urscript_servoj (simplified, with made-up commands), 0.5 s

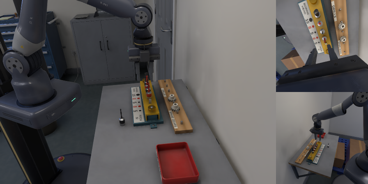R joints -20 35 80 0 66 80, 507 162 157, -1 -1 -100, 87 50 -1, 37. Torso joints 531. Base. Camera 815 -479 502, -41 76 -50, 90 44 -7
servoj([-0.3481, 0.6137, 1.3955, -0.0047, 1.1443, 1.4020])
rq_move(169)
set_torso([0.531])
set_base([0.000, 0.000, 0.0000])

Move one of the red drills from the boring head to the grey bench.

servoj([-0.3760, 0.7697, 1.4195, -0.0004, 0.9607, 1.4280])
set_base([0.000, 0.000, 0.0001])
